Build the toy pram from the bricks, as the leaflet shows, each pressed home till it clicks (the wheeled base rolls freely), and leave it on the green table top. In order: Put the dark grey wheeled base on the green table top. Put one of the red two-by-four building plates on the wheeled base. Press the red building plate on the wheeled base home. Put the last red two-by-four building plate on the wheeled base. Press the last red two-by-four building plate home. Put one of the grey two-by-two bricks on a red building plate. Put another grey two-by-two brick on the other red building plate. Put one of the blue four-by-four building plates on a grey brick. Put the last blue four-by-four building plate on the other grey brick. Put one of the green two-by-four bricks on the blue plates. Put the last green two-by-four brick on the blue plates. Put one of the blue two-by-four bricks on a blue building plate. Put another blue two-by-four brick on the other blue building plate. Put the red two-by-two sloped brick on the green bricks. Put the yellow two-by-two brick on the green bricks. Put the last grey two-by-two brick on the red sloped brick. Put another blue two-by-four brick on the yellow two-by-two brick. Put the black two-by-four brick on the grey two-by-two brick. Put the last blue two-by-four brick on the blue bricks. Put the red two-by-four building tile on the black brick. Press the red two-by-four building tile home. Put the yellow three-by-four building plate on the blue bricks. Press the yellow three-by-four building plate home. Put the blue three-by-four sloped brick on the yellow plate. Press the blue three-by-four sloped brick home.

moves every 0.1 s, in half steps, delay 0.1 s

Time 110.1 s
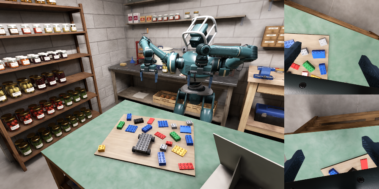C524 R509597530500600500590500456110e503531604 L582588466500600500590500456110e656544478

hold
L503502492497500500500
L506502482490498500500
L512506459478496498500
L519508434467494500500
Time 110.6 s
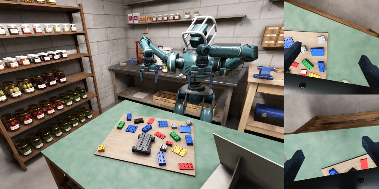C524 R509597530500600500590500456110e503531604 L583589463500600496590498456110e656544478

L529512411456492501500
L533512396448492502500
L535512390442492503500
L534510389441492504500
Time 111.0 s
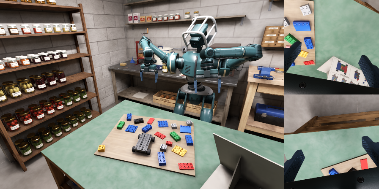C524 R509597530500600500590500456110e503531604 L589591444500593464592486464110e662543478

L532508398445494505500
L530506407451496504500
L524504427461496505500e518502499
L514504453473498505500
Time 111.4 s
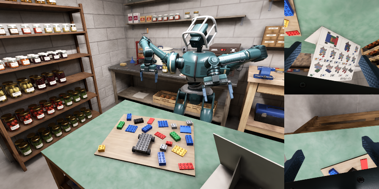C524 R509597530500600500590500456110e503531604 L595593424500574432594477475110e668544477

L506500477485500503500
L502502491
hold
hold
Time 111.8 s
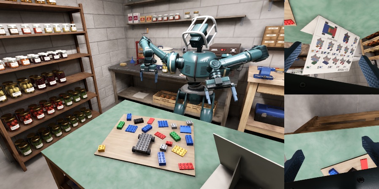C524 R509597530500600500590500456110e503531604 L597593419499567426595477477110e670544477

hold
B501500498
B502499492
B505499483
B507498474
B510497466
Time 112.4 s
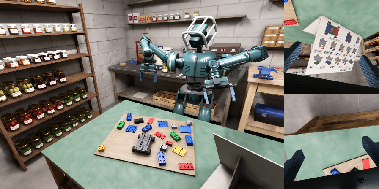C524 R507597532500600500589500454110e503531606 L592593419497567426594477475110e667544476

B512496458
B514496450
B516495443
B517494437
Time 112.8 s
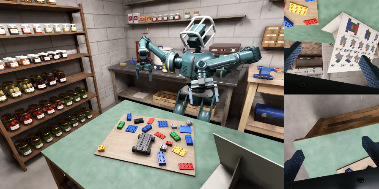C524 R498597542500600500583500444110e503531616 L570593420489567427590476464110e650544468

B519493432
B520493427
B522493422
B523493418
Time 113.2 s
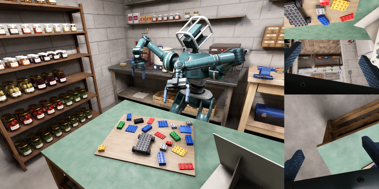C524 R487597561500600499570500429110e505531633 L533593428475567430582476448110e621544459

B523492416
B523491415
B524491414
B524492413
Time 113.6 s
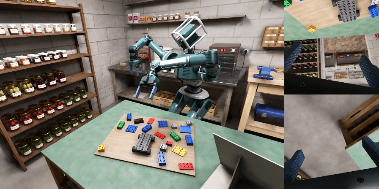C524 R477597587500600499551500414110e513531653 L491594447459567438567476430110e583544456

B524492414
B523492416
B522492420
B521493423
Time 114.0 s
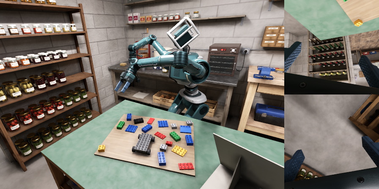C524 R475597616500600499528500404110e526531670 L453594476445567450548476415110e545544462

B520493427
B519494432
B517494438
B515495445
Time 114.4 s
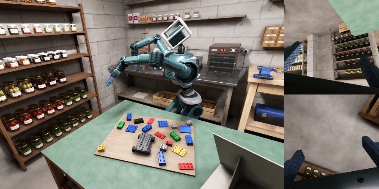C524 R478597640500600500507500400110e540531683 L427594509436567463528476407110e514544475

B514496452
B512497460
B509497468
B506498476
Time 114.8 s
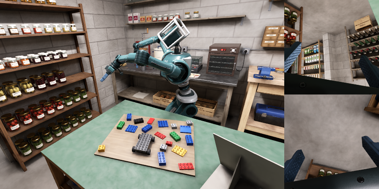C524 R484597656500600500493500400110e550531689 L414593533431567473515476404110e495544488

B504499484
hold
hold
hold
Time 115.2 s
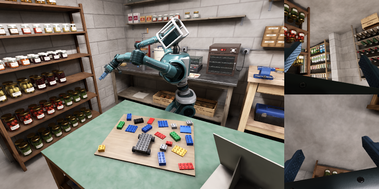C524 R486597661500600500488500401110e554531691 L411593542430567477510476403110e489544493

hold
hold
hold
L500498500
L502490504506498499500
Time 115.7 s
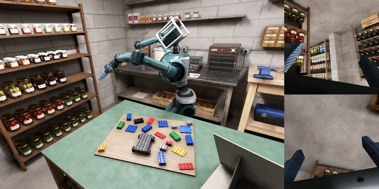C524 R486597661500600500488500401110e554531691 L411593542430567477510476403110e490544492

L503480510511496499500
L503468515517494498500
L505456522522492497500e502496501
L511444529529490495500e501498498
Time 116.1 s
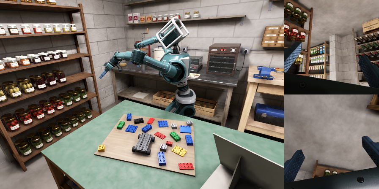C524 R486597661500600500488500401110e554531691 L411589544431570480513485402110e490543492

L515434532535490492500e502498497
L520422536541490489500e504494498
L527412539546492487500e507492498
L536400541550496486500e508490496
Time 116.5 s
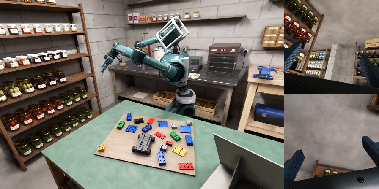C524 R486597661500600500488500401110e554531691 L415574552437577495520510403110e490542492

L547388544555498482500e509490495
L558374543559502480500e508490493
L569366539561508477500e508490493
L581356530563514475500e511490493
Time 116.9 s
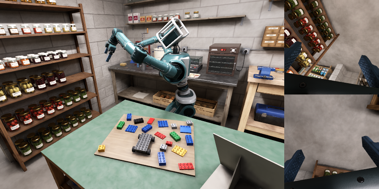C524 R486597661500600500488500401110e554531691 L425549561447581527524545414110e492540491

L592348519565520475500e510492490
L606340504565528475500e510492490
L617336488564536474500e512490491
L627336468561542477500e512490491
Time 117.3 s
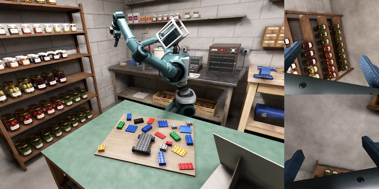C524 R486597661500600500488500401110e554531691 L445517563469566569524575439110e494538489

L632342449559546483500e510490490
L634350427557550489500e511492489
L634362407555554495500e512490491
L631380392550554498500e512490491
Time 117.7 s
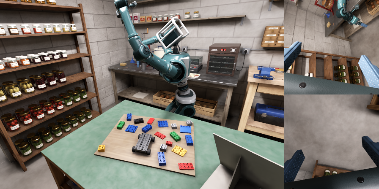C524 R486597661500600500488500401110e554531691 L472484551503532595517593468110e497536487

L625398380547554502500e512492491
L616418372545554505500e510492490
L604440368539552508500e511494493
L590458370535550510500
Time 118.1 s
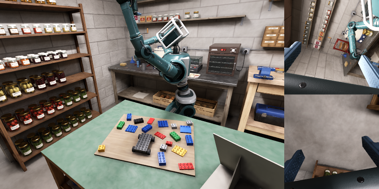C524 R486597661500600500488500401110e554531691 L498464525540501592508600495110e500534485

L578474375533546510500
L563486387530542511500
L551494400526536513500
L538500416521530512500
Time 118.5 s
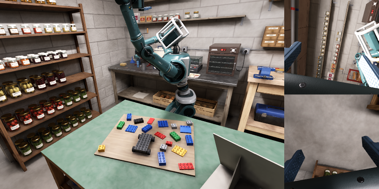C524 R486597661500600500488500401110e554531691 L513459500567486573502599517110e501533483

L529504431515524510500
L520506449511518506500
L513504467508512503500
L505502484504506501500
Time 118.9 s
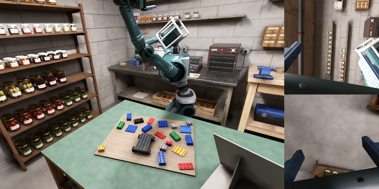C524 R486597661500600500488500401110e554531691 L519460486578483560500596527110e503533482

L501500496502502501500
hold
hold
hold
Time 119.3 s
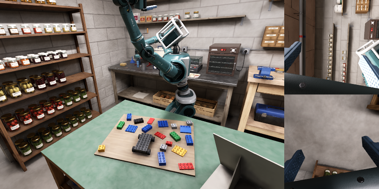C524 R486597661500600500488500401110e554531691 L519460485579483559500596528110e503533482

L501500498500502500500
L506502492502504501500
L517504478502510501500
L531506458502516504500
L542512437504524508500e502496501
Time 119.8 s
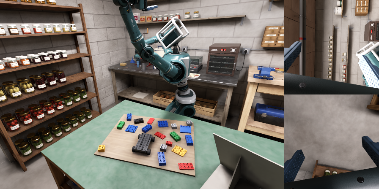C524 R486597661500600500488500401110e554531691 L521460483581483556500596529110e502533482

L556520416504530511500e502498501
L559532399504538514500
L562548379502544520500
L560568362500548526500
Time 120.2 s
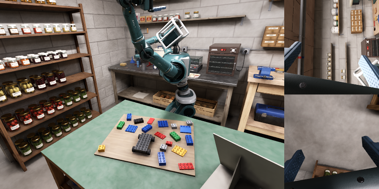C524 R486597661500600500488500401110e554531691 L532464467592488537500595532110e503533482

L556590348500550533500
L542614340496552540500
L523638338494550549500e501506493
L503658342494546556500e501504496
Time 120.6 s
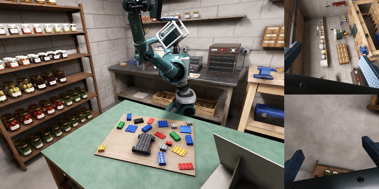C524 R486597661500600500488500401110e554531691 L543482436599509503490594533110e503535479

L478676353496542563500
L457688370498536567500
L439694391500526568500e493516492
L425694411502518565500e492518494
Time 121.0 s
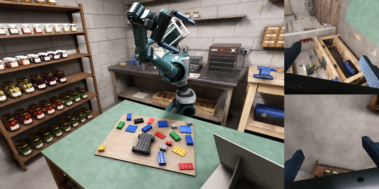C524 R486597661500600500488500401110e554531691 L540517405583549475461584537110e503537477

L417692434506512563500e489520494
L413690455510506559500e488524496
L414682473512500553500e487526494
L419674490514496550500e487526494
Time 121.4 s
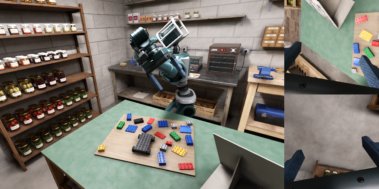C524 R486597661500600500488500401110e554531691 L524557390552581471433559544110e501542475

L426662503515492545500e488526496
L430650514516488541500e491524495
L436634523516486535500e491522498
L442618528515486530500e491520498
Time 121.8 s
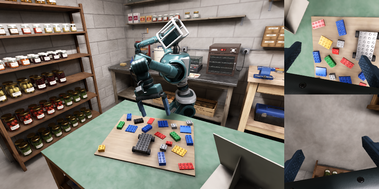C524 R486597661500600500488500401110e554531691 L509591390524595483415530545110e498547474

L451600530515486527500
L459584529513486523500
L466568527512486517500
L473552522509490512500
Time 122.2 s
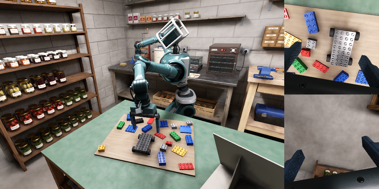C524 R486597661500600500488500401110e554531691 L498614396507600495407508537110e497551474

L482534516507494508500
L490518510503496505500
hold
hold
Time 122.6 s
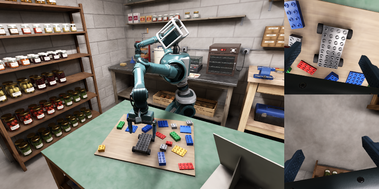C524 R486597661500600500488500401110e554531691 L494622400500600500405500532110e496553473

L502500501500500500476
L503508512
L504518524500498500500
L505524529500496500500
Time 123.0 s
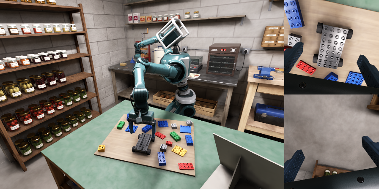C524 R486597661500600500488500401110e554531691 L494622400500600500405500531098e495553474

L505526529
L504530521
L500536510500498500500
L502538501
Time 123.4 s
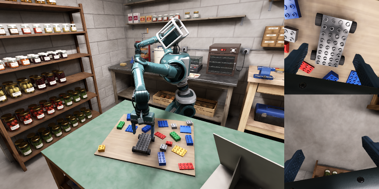C524 R486597661500600500488500401110e554531691 L495628406500600500405500530086e492553478

L503540500
L500544500
L499548502
L500538500
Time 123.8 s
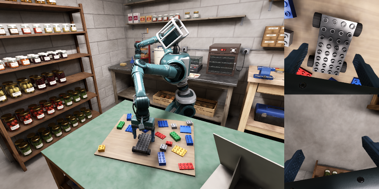C524 R486597661500600500488500401110e554531691 L495637406500600500404500529086e492557477

L501522498500500500466
L500508500
hold
hold
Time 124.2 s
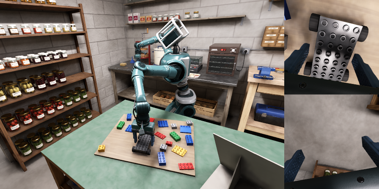C524 R486597661500600500488500401110e554531691 L495642406500600500404500529077e492560476

hold
hold
L500498500500500500490
L500484500500500500490
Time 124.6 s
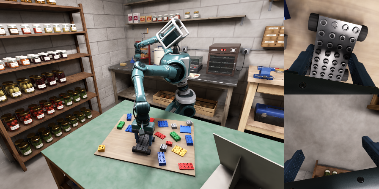C524 R486597661500600500488500401110e554531691 L495642406500600500404500529063e492560476

L503466500
L512454501
L529456505
L557472512
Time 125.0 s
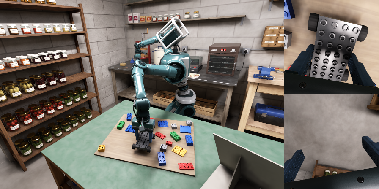C524 R486597661500600500488500401110e554531691 L496636406500600500404500529063e492557477

L584488516
L609498520
L625500522
L633500526
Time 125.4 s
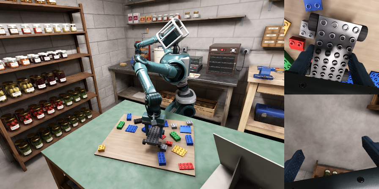C524 R486597661500600500488500401110e554531691 L512633409500600500404500529063e494551477

L633500526
L633500526
L634500524
L633500526
